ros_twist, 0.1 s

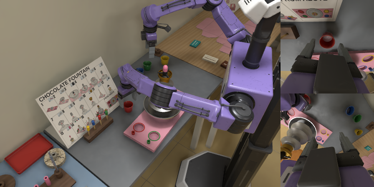R 529 -114 315, -1 1 -100, 48 -88 -1, 78. L 598 52 71, -1 0 -100, -52 -86 0, 78. Base. Camera 209 963 1116, 23 -67 -71, -95 -33 0

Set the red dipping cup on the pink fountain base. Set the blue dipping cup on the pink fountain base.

right_twist: {linear: {x: 0.092, y: -0.114, z: -0.182}, angular: {x: 0.00, y: 0.00, z: 0.00}}
right_gripper: {position: 0.078}
left_twist: {linear: {x: 0.000, y: 0.000, z: 0.000}, angular: {x: 0.00, y: 0.00, z: 0.00}}
left_gripper: {position: 0.078}
cmd_vel: {linear: {x: 0.000, y: 0.000}, angular: {z: 0.00}}
